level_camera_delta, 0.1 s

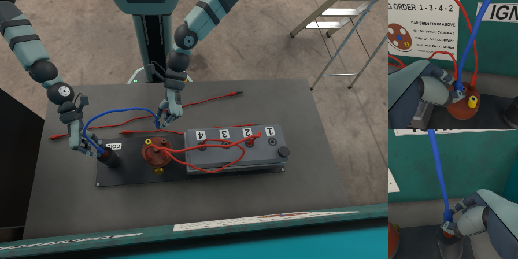R -256 673 193, 72 63 -27, -35 0 -94, 6, tips 12 27 105, 13 54 106, 5 38 52, -9 36 47. L -68 618 269, -62 65 -45, -58 1 81, 2, tips 12 -30 105, 13 -52 106, 6 -38 52, -8 -36 47. Base. Camera 829, 7 92 37, 100 -7 0

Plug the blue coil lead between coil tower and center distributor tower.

R500500500500500500509t501492499i500506499m500500503r500499503 L500500500500500500498t502482493i503518493m500500500r500500500 B500500500
